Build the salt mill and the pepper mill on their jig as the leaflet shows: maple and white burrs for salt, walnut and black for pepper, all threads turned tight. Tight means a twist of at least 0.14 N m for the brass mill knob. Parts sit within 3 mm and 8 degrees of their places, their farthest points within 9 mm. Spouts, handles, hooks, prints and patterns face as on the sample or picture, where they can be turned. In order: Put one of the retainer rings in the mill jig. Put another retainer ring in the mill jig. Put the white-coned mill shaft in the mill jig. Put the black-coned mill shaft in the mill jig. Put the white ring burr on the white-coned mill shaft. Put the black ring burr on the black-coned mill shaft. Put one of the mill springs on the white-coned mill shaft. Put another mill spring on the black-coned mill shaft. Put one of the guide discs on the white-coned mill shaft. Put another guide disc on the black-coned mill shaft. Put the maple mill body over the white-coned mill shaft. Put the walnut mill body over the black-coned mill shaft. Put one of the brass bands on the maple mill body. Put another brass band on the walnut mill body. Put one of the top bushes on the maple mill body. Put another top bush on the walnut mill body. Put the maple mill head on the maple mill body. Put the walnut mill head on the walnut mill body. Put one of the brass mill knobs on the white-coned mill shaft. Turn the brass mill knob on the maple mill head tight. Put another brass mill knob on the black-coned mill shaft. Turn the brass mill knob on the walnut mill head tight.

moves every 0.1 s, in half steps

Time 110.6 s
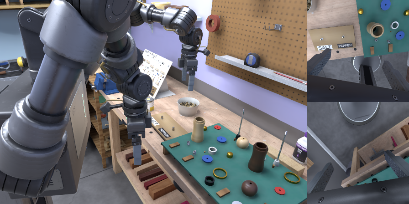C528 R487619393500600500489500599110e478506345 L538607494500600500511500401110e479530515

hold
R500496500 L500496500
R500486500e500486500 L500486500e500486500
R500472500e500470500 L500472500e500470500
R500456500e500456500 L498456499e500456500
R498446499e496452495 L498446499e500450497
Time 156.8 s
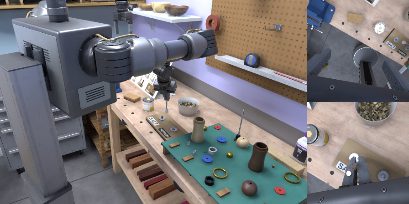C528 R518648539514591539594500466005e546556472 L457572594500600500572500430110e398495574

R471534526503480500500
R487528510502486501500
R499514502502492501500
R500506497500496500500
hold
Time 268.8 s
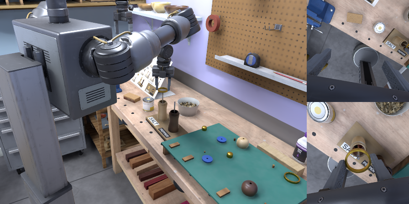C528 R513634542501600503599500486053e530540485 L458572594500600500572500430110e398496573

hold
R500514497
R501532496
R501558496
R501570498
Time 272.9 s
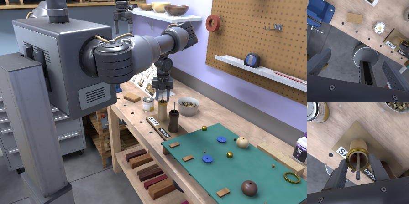C528 R514651542501600504599500486047e529552487 L458572594500600500572500430110e398496573

R500508500
R500514500
R498516499
R500520497
R501526498
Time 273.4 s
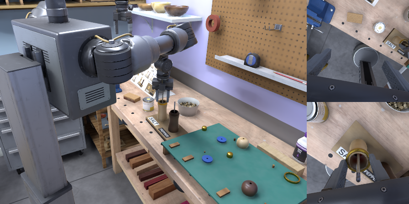C528 R513652542501600504599499486047e529553488 L457572594500600500572500430110e398496574

R501530498
hold
hold
R500520500
R500510500
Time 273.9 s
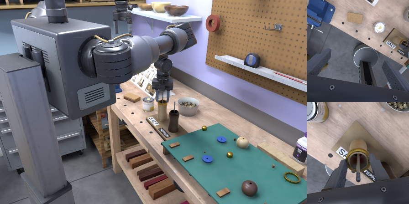C528 R513652541501600504599499486047e529553488 L457572594500600500572500430110e398496574

R500502500
R500496500
R501494498
R498492499
hold
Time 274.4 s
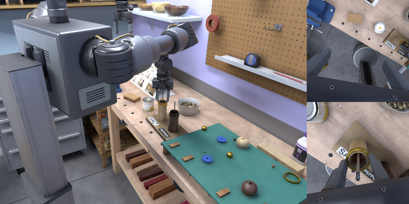C528 R513651541501600504599500486047e529552487 L457572594500600500572500430110e398496573

hold
hold
hold
R503488490500508500524
R507472478502516501500
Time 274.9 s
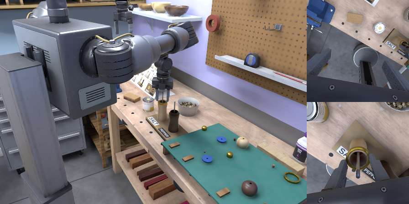C528 R514650541501600503599500483048e530552487 L458572595500600500572500430110e398496573

R526458455503526500500
R547454433506532499500
R572466419504534498500
R588480418504532498500
R596496422503528500500
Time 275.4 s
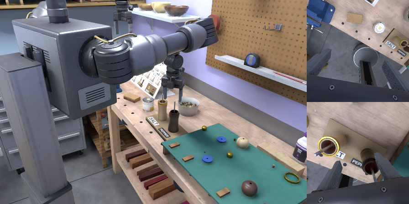C528 R528642524504600507591499458071e545546471 L458572594500600500572500430110e398496573

R596504427503526500500
R600510430503526500500
R601514431501526498500e548504416
R602514429502526497500e541506418
R602514429502526497500e535502419
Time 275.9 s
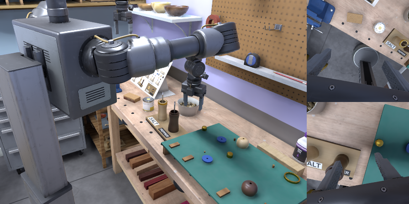C528 R553644507506599508580500440071e558547450 L457572594500600500572500430110e398496574

R601516428502528497500
R598516428502528497500
R596516424502528497500
R596516422502528497500
R594514418502530497500
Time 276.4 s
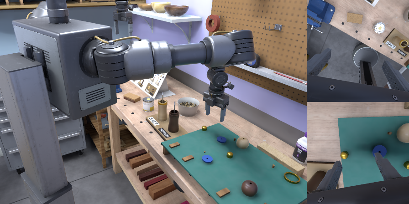C528 R576648489510599508563500423071e565550431 L458572594500600500572500430110e398496573

R590514415504528495500
R586514412504528495500e509506427
R584516410502528497500
R581514408501528496500
R578516406501528496500
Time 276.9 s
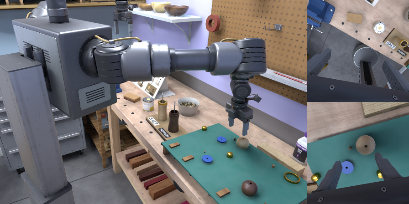C528 R597652467515599507543500410071e567552414 L458572594500600500572500430110e398496574

R574514403501528496500
R573516402501528496500
R572514399502528494500
R572514399502528494500
R571514398501528496500
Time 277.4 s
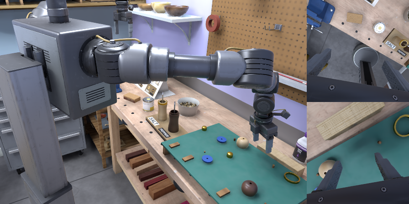C528 R615656443520598504521500402071e566556401 L458572594500600500572500430110e398496574

R571514401501528496500
R570514402501528496500
R566514407501526496500
R558512419500522497500
R546510435500518497500
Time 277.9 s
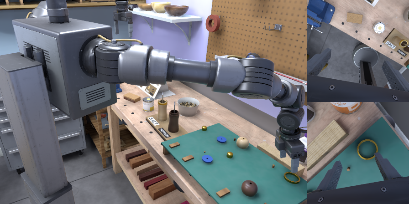C528 R631659421523597500500500400071e566561396 L458572594500600500572500430110e398496574

R531506455500514497500
R519502472500508497500
R510500487
hold
hold
hold
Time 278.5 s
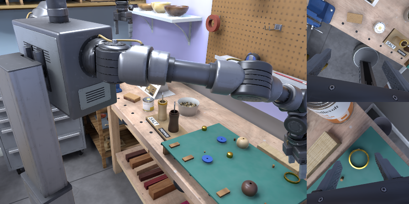C528 R634660416524597499495500400071e566564397 L458572594500600500572500430110e398496574

R500514500
R500528500500502500500
R499540502
R500540503
R500536500
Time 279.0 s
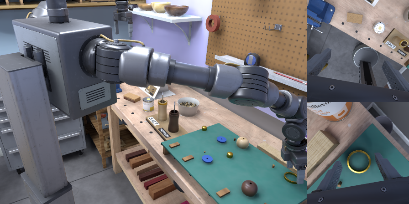C528 R634667416524597499494500400071e565568400 L458572594500600500572500430110e398496574

R500526497
R498514499
hold
hold
hold
R500498500500500500460
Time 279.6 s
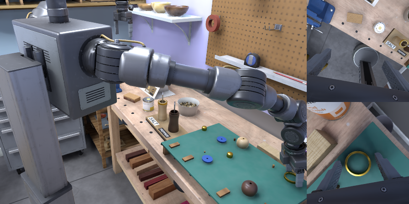C528 R634670416524597499494500400071e565571402 L458572594500600500572500430110e398496574

R500500500500500500460
R500500500500500500460
R500500500500500500460
R500500500500500500490
R500500500500500500490
R500500500500500500490
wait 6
R498488503500492500500
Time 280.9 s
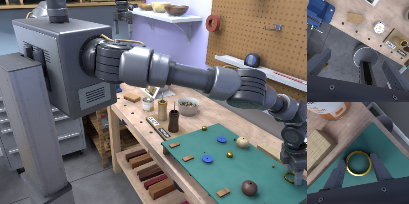C528 R634670416524597499494500400053e565571402 L458572594500600500572500430110e398496574

R490476510500484500500
R470464530500472500500
R446458549500466500500
R427456568500464500500
R417460575500468500500
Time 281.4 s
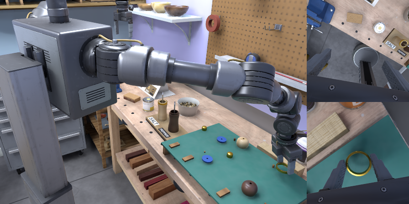C528 R626662424524597504515500401053e565562392 L458572594500600500572500430110e398496574

R412466582499472502500
R413468580500476503500e500472493
R414470583502476501500e502474504
R411472583502472501500e504478511
R411472583500468500500e503482520
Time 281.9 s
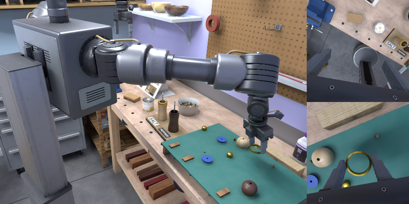C528 R605654444523597509537500407053e565555390 L458572594500600500572500430110e398496574

R409472582499466502500e506484529
R411470583499466502500e507484538
R411472583499466502500e506484542
R410472585502466501500e507484550
R412472582500468500500e506480559
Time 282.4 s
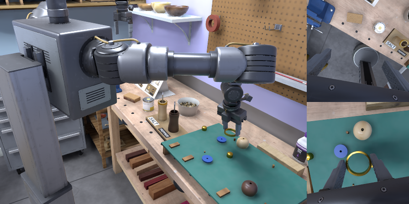C528 R583648464519597515562500422053e566552399 L458572594500600500572500430110e398496573

R412470582500468500500
R410474580499466502500
R411470583500466503500
R409472582502466501500
R410472580500470500500
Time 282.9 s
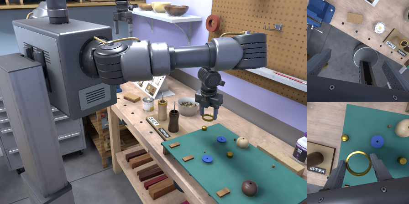C528 R562641483514597520581500442053e567547416 L458572594500600500572500430110e398496573

R410472580500470500500e487476595
R409472582500474500500e482470598
R409474582500476500500
R412478579500476500500
R417480575500472500500
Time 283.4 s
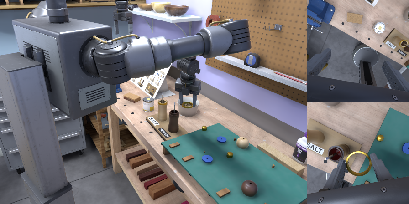C528 R540635503510597522592499461053e562542440 L457572594500600500572500430110e398496574

R427488565502468501500
R442496551502468501500
R465504531500472500500
R482506514500480500500
hold
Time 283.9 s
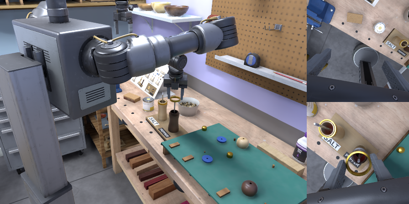C528 R528634514504597524599499484053e557542452 L457572594500600500572500430110e398496574

R500500500502496501500
hold
hold
hold
R498516499
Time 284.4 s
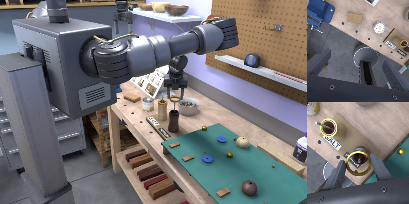C528 R528634514503597524599500485053e558543451 L458572594500600500572500430110e398496574

R500534497
R500558497
R501568498e498544513
R501566498
R500550500500500500500
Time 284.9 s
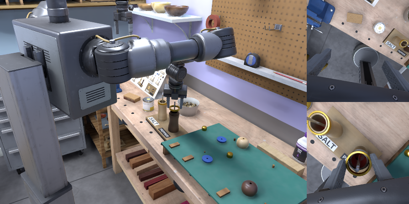C528 R528648514503597524599500485053e557551453 L458572594500600500572500430110e398496574

R500538500
R498530499
R500526500
R501524498
R501520498
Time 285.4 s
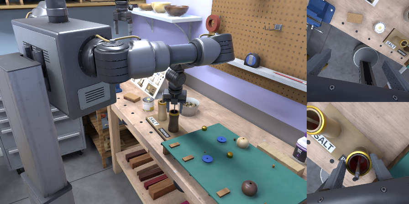C528 R528653514504597524599500485053e557556454 L457572594500600500572500430110e398496574

R501512498
R501508498
R501502498
hold
hold
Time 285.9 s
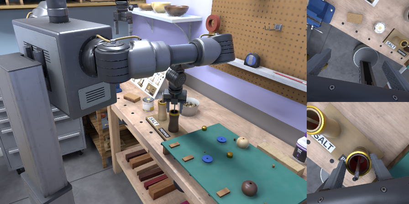C528 R528653514503597524599500485053e557556453 L458572594500600500572500430110e398496574

R500502500
hold
hold
R500502500500500500510
R500502500500500500507
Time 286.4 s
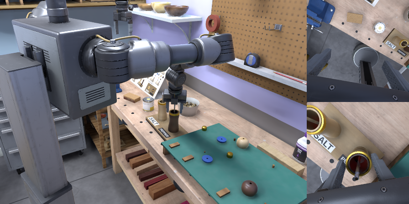C528 R528653514504597524599500485063e557556454 L457572594500600500572500430110e398496574

hold
hold
hold
hold
hold
hold
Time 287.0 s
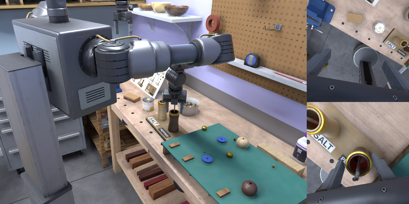C528 R528653514504597524599500485060e557556454 L457572594500600500572500430110e398496574

R500488503
R501480506
R501480506
hold
hold
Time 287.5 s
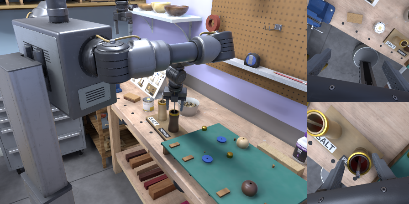C528 R528650515504597524599500485060e557554454 L457572594500600500572500430110e398496574

hold
R500502500500500500487
hold
R500500500
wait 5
R500502500
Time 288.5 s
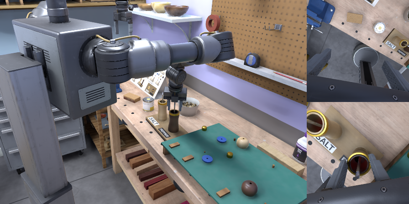C528 R528650515504597524599500485047e557554454 L458572594500600500572500430110e398496574

R500508500
R498514499
R498518499
R498520499
R500526497
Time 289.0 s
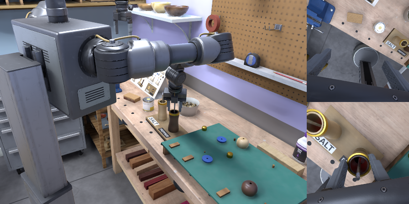C528 R528652515504597525599500485047e557556454 L457572594500600500572500430110e398496574

R501530498
R501530498
hold
R501520498
R501510498
R501502498
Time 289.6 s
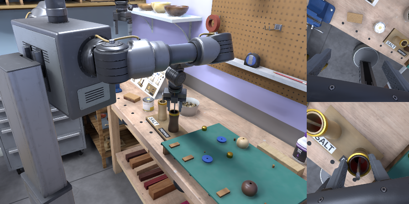C528 R528652515504597525599500485047e557556454 L457572594500600500572500430110e398496574

R500496500
R498494499
R498492499
hold
hold
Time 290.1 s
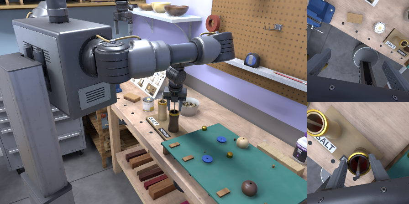C528 R528650515504597524599500485047e557555454 L457572594500600500572500430110e398496574

hold
hold
R504494485497508500514
R511488468492516501500
R535486446489526502500e514478468
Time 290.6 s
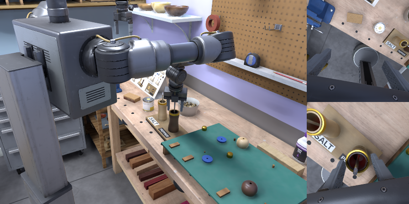C528 R529649512504597522598500481061e558554453 L458572594500600500572500430110e398496574

R560490430488530503500e522476447
R584498423488532503500
R595508426489528504500
R602512434492524504500
R602518436492520504500
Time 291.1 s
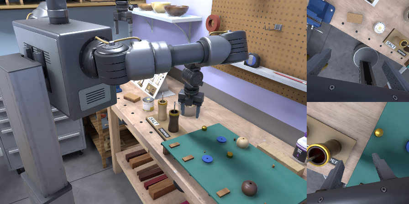C528 R548649495505599512591500458061e563551437 L458572594500600500572500430110e398496573

R603518439493518502500
R601520441493518502500
R599522444493520502500e508508459
R595524446492522504500e502510477
R582526454492524504500e503510490
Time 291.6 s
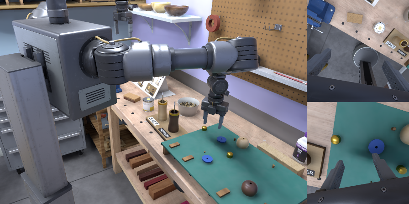C528 R572655481503600505583500444061e566554425 L457572594500600500572500430110e398496573

R562526464492524504500
R537522477494522505500
R517514490495516504500
R505508496
hold
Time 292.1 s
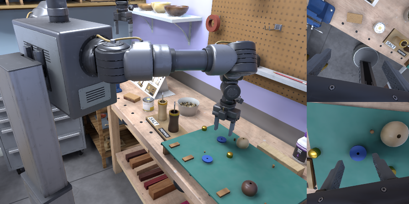C528 R581659476500600500573500432061e566557426 L458572594500600500572500430110e398496574

hold
R500498500500500500500
hold
hold
R500514500
R500528500
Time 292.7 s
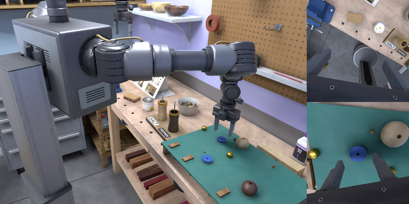C528 R581661476500600500573500432061e566557426 L457572594500600500572500430110e398496574

R498542499
R500542500
R500536500500502500500
R500526500
R499514502
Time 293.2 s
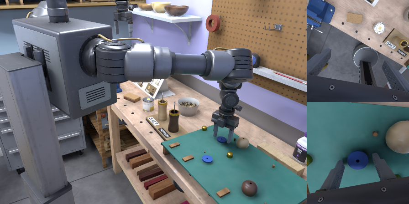C528 R581669476500600500572500431061e565563429 L458572594500600500572500430110e398496574

hold
R498500499
hold
hold
R500500500500500500460
R500500500500500500460
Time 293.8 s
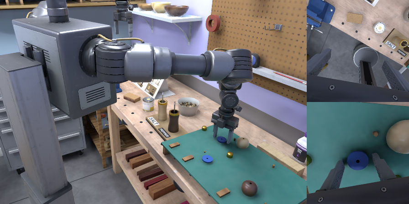C528 R581669476500600500572500431061e565564429 L458572594500600500572500430110e398496574

R500500500500500500460
R500500500500500500460
R500498500500500500490
R500498500500500500490
R500500500500500500490
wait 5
R495486504500494500500
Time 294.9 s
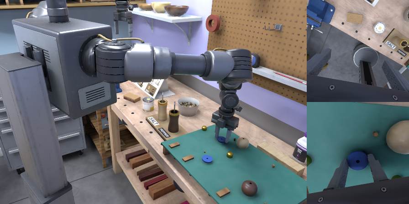C528 R581669476500600500572500431043e565564429 L458572594500600500572500430110e398496574

R487470510500488500500
R467454531500482500500
R446448552500480500500
R429448569500480500500
R423450577500482500500
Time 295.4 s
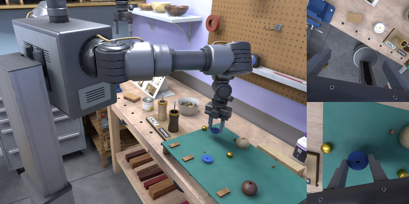C528 R572660484500600500581500441043e565558433 L458572594500600500572500430110e398496574

R419454579499484502500e482468568
R419456579499486502500
R417458578500486500500
R418460576500484500500
R419460579500482500500
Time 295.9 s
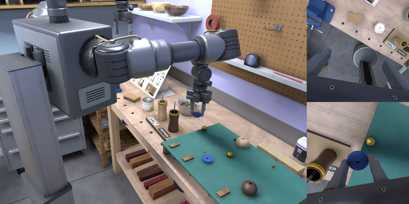C528 R553649503500600500588500452043e559551450 L458572594500600500572500430110e398496574

R420460578500480500500
R419458579502482501500
R418460576500482500500
R419460579500484500500
R420462578500486500500
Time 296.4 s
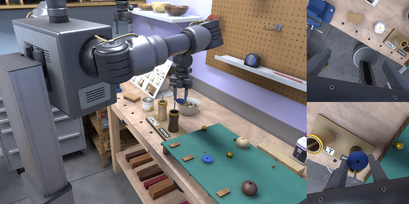C528 R533639522500600500594500466043e548546468 L458572594500600500572500430110e398496574

R420464578502486501500e434474573
R425470571500486500500
R433476563500484500500
R445484551500482500500
R465496534502484501500
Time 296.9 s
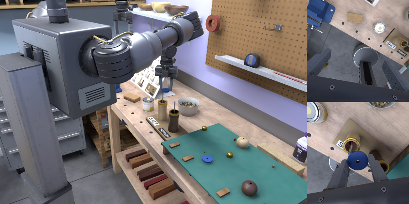C528 R516633539500600500598500479043e532542484 L457572594500600500572500430110e398496574

R480504520502486501500
R495506506500492500500
hold
hold
hold
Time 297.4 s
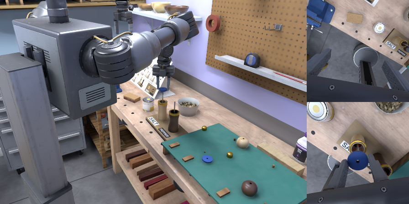C528 R514633541500600500599500485043e529542486 L458572594500600500572500430110e398496574

hold
R500506500
R500514500
R501524498
R501532498
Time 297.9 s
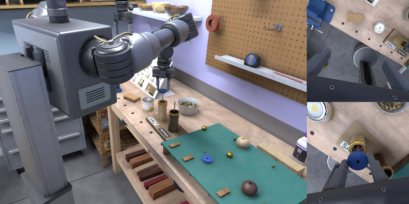C528 R514636541500600500599500485043e529544487 L458572594500600500572500430110e398496574

R501548498
R498560499
R498560499
R500548500
R500536500
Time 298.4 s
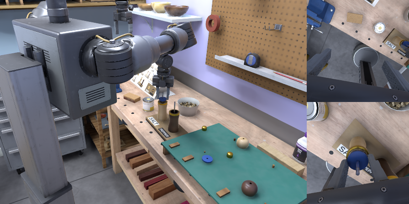C528 R514649541500600500599500485043e528552488 L458572594500600500572500430110e398496574

R500530500
R500522500
R498520499
R500518500
R500516500
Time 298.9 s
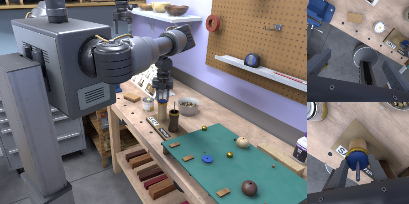C528 R514651541501600500599499485043e528555489 L457572594500600500572500430110e398496574

R500510500
R500502500
R500496500
R500490500
hold
